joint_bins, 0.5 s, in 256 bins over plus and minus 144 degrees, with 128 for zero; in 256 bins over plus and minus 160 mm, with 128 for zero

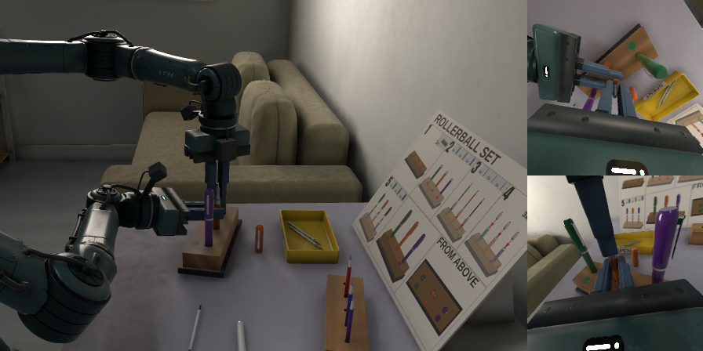R joints 51 4 -90 88 -29 -74 -89, 530 105 81, 96 19 -19, 20 -98 1, 13. L joints 85 24 -87 78 -94 91 -19, 532 107 123, -1 1 -100, 96 29 0, 11. Torso joints 326. Base. Camera 369 -802 548, 25 89 -39, 97 -25 5

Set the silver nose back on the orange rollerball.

128 128 128 128 128 128 128 1 129 128 127 128 129 128 75 0 128 128 128 128
